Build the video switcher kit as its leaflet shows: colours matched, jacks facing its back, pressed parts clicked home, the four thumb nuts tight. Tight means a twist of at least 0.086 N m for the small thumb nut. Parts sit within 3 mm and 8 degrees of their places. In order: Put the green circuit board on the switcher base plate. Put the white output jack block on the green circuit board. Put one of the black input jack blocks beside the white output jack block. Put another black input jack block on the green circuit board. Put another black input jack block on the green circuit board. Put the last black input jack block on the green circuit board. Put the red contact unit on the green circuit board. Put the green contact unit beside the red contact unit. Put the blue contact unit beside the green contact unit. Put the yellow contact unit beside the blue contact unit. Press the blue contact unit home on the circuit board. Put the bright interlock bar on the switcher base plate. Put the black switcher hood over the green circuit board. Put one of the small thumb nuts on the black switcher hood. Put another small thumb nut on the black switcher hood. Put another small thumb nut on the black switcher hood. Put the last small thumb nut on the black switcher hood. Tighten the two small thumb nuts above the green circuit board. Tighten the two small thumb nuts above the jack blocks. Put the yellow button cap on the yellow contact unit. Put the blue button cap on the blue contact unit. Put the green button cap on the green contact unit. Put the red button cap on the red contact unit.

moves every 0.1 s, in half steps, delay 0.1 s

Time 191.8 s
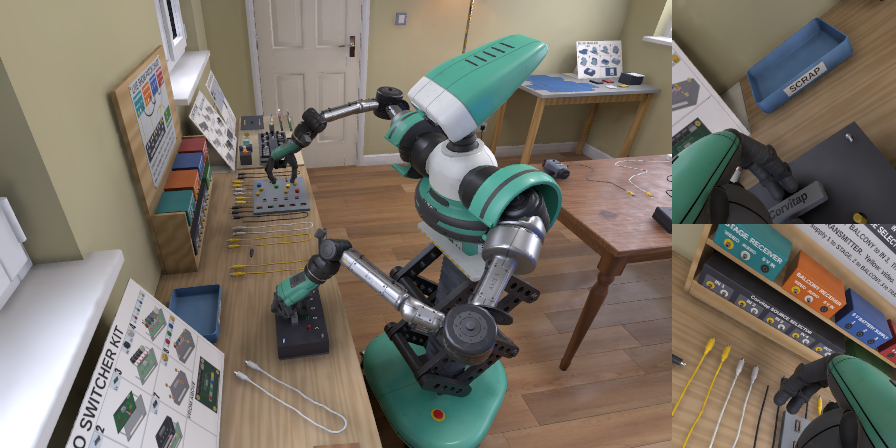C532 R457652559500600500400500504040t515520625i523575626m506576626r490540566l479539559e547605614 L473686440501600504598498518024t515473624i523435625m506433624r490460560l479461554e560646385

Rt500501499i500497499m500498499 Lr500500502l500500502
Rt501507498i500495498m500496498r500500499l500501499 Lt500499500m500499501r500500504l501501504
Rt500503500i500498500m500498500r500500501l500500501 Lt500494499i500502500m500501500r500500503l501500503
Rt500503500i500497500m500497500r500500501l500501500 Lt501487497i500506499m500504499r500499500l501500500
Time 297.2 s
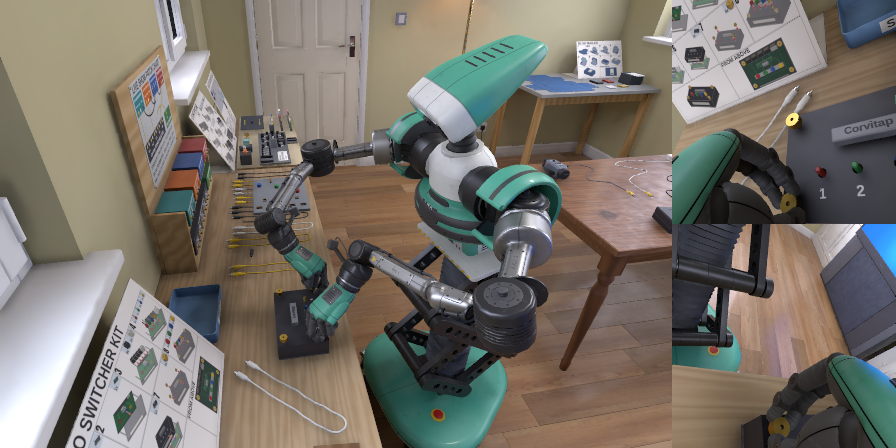C532 R484686464500600501588500453007t513537624i524558625m506561625r490540559l479540553e487628549 L492686423500600500588500548007t518463624i524440625m505442625r491460558l479460553e569620371

R500498500497564499500t506516494i498493497m500489496 L500498500500564500500r499499499
R500498500500564500500t506519493i498492497m499488495r499501499l500501499 L499500498500564500500t497481492i499511496m501508496r500499499l500499499
R500498500500564500500t507521491i498491496m499487494l500501499 L499500498501564502500
R497498499498564501500r500501499 L500500500501564502500e532482490
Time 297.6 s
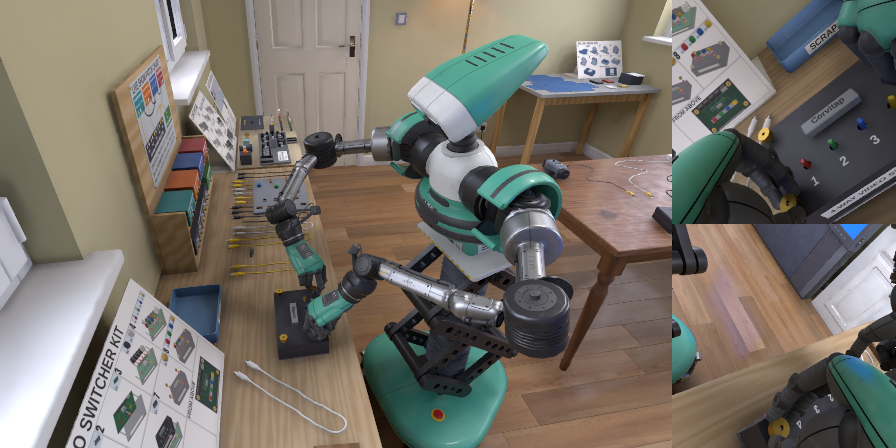C532 R484686464500600501557500418007t512537624i524557625m506561626r490541557l478541552e489626561 L492686422500600500600500503007t519463624i524440625m506443624r490459557l478458551e579618368

R497498499497564499500t509521491r500502499e511480544 L501500502500564500500t495481492i498510496m500507497r500499499
R499498498497558499500 L501500502500558500500
R499498498500536500500 L499498503500536500500
Lt492482492r500499499
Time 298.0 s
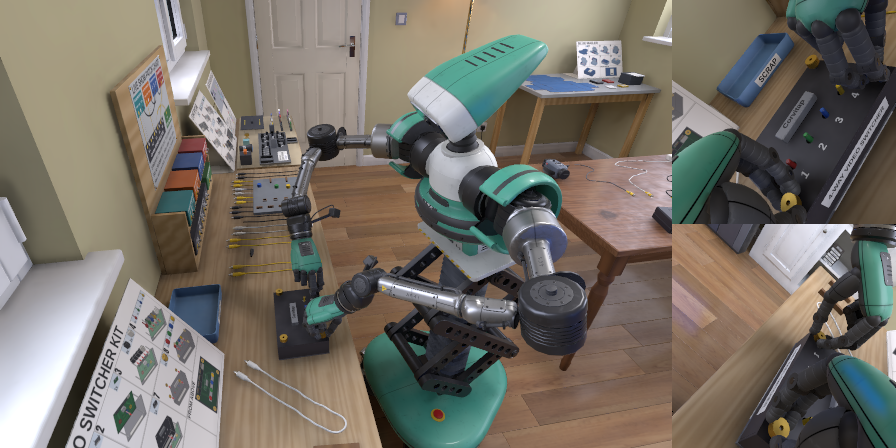C532 R484686464501600500523500403006t511537623i525556624m506560626r490543556l478541551e491623568 L492686422500600500594500466006t520462624i524439625m505443624r490458556l478458551e582615367

R497496499500502500500t512521491
hold
hold
Rt509515495i498495498m500491496 Lt495487495i499508497m500504498
